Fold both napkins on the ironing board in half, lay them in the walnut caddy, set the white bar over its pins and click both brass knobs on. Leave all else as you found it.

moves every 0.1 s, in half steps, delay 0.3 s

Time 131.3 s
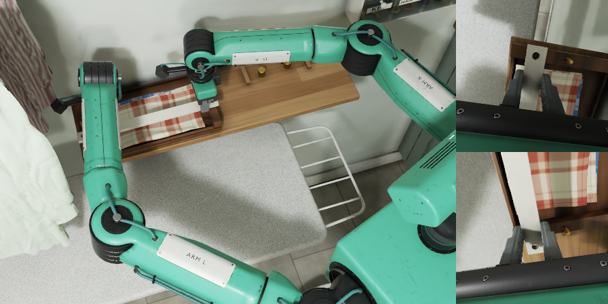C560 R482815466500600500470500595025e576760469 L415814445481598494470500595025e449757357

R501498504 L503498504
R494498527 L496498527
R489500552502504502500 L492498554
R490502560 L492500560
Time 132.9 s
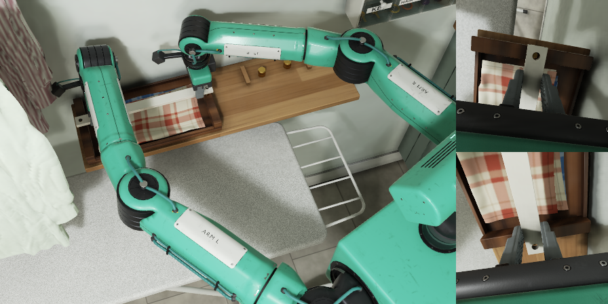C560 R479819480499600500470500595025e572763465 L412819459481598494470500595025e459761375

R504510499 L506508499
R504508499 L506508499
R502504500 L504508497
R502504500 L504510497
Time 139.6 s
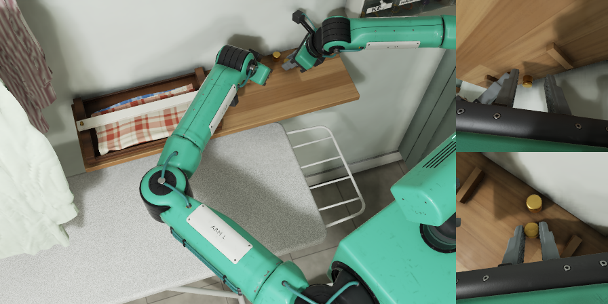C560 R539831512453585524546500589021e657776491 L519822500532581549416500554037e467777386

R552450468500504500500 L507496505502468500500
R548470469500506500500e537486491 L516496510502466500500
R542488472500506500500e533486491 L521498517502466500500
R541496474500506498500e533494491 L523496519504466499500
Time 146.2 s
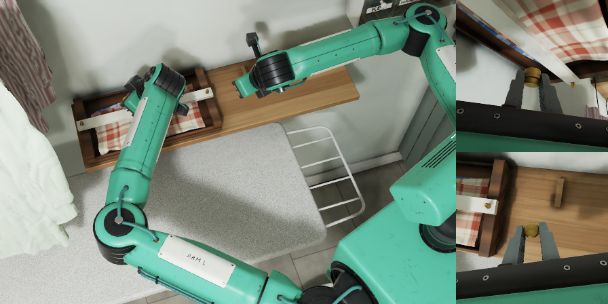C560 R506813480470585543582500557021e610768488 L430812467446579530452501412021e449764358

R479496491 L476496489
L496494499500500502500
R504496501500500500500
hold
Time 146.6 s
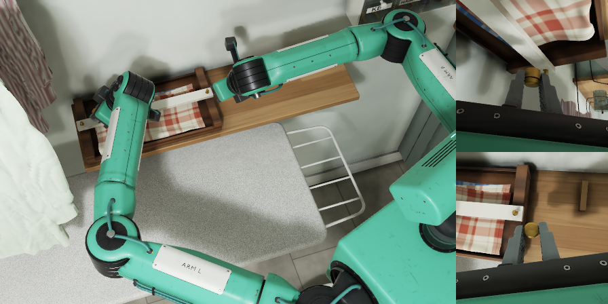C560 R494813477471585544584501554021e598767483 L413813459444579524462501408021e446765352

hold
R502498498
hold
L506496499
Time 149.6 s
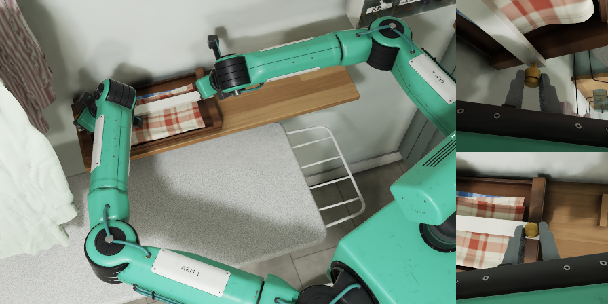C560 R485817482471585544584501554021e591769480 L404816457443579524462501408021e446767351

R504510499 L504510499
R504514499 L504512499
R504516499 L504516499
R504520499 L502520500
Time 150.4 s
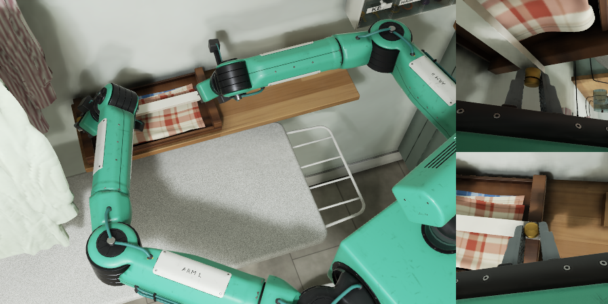C560 R485819482470584546584501554021e591771479 L404819456442578525462501408021e446768351

R504514501 L504514501
R504506501 L504508501
R504500499 L504502501
R504496499 L504498499
L504496499
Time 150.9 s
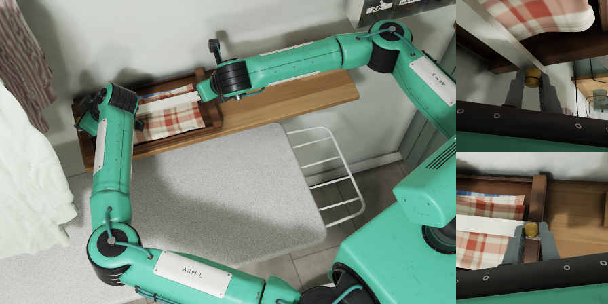C560 R485819482470584545584501554021e591771479 L404819456442578525462501408021e446768351

hold
hold
hold
hold
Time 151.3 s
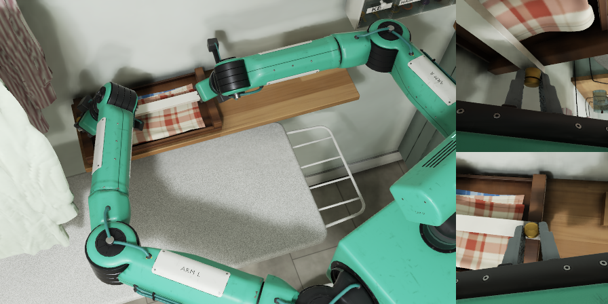C560 R484819482471585544584500554021e591771479 L404819457443579524462500408021e446768351

L504494501
hold
L504492499
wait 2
R504496499 L504496497
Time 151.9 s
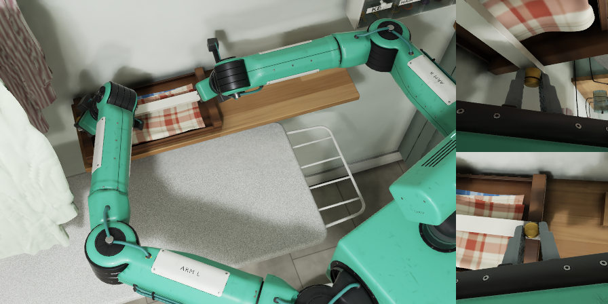C560 R485819482471585544584500554021e591771479 L404819457443579524462500408021e446768351

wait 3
R504496499500500500522 L504496499500500500522
hold
hold
R504498497
R507490495500500500507 L510492497500500500507
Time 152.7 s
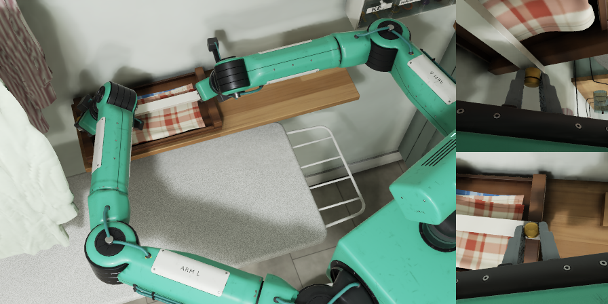C560 R485819482471585544584500554024e591771479 L404819457443579524462501408021e446768351

R514470484 L523470491
R522448471 L538448480
R532438455 L550438471
R540442444 L557446458
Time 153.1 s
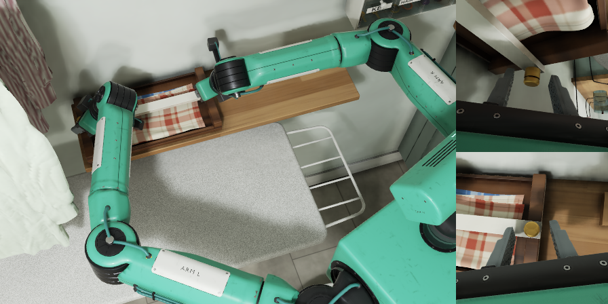C560 R485818481471585544584500554050e591770480 L404818457443579524462501408050e446768350

R545456433 L561458445
R550466426 L563468434
R553468422 L565470430
R549474432 L556474439e494484460
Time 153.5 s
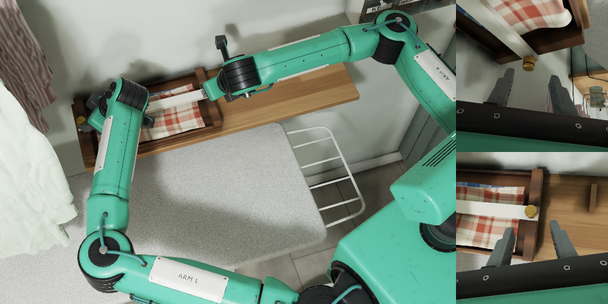C560 R491807473471585544584501554050e594764481 L413807451443579524462501408050e444763344

R529486464 L534486467
R511496490
hold
hold
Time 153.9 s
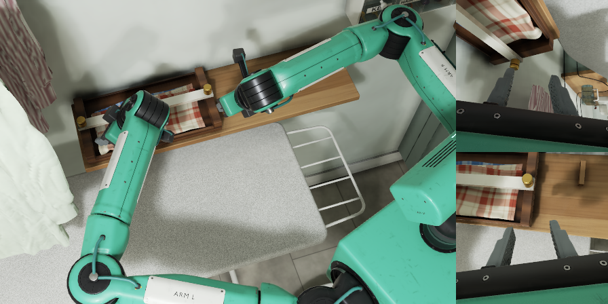C560 R500800458470584545584501554050e595761482 L425800437443578525462501408050e441760332

hold
L505496495
R506496497 L505494495
R506496497
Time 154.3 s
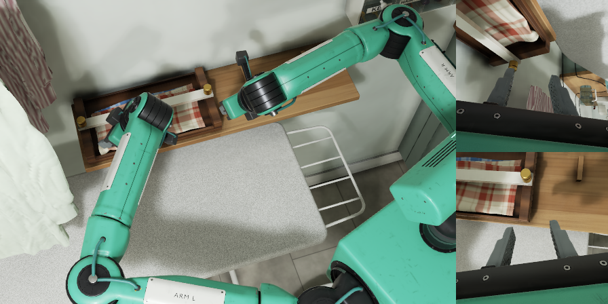C560 R501800457471585544584501554050e595761482 L426801437443579524462500408050e441760331

hold
hold
L504498499
hold
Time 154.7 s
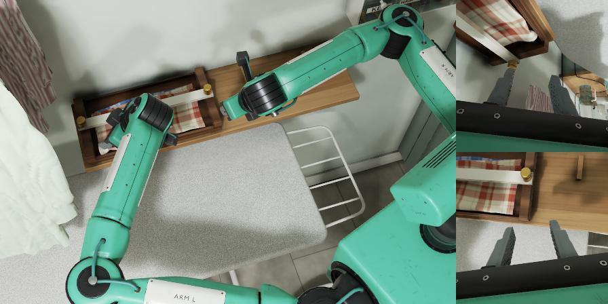C560 R502799456471585544584501554050e595761482 L427800436443579524462501408050e441760331

hold
hold
hold
hold
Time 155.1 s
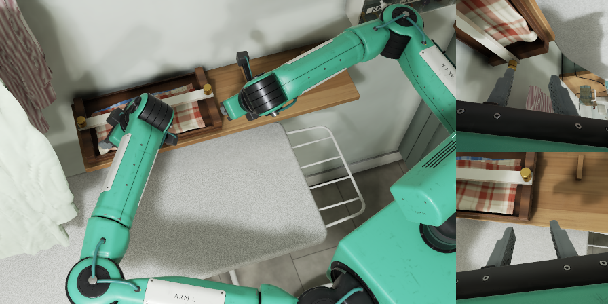C560 R502799456471585544584500554050e595761482 L427800436443579524462501408050e441760331

hold
hold
hold
hold
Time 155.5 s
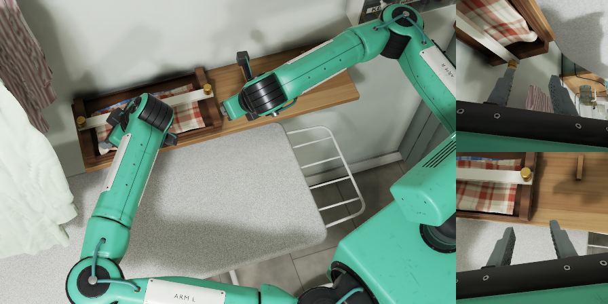C560 R502799456471585544584500554050e595761482 L427800436443579524462501408050e441760331

done
